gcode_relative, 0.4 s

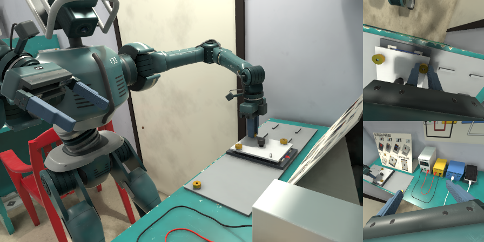R 395 -195 1112, 70 40 -59, 52 -85 4, 110. L 437 379 853, 0 0 -100, 1 100 0, 21. Base. Camera 810 -392 1234, -64 68 -35, 75 65 -10

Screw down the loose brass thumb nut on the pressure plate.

T2 G91 G1 X0.0 Y0.0 Z0.0 A0.0 B0.0 C-5.4 S12.8
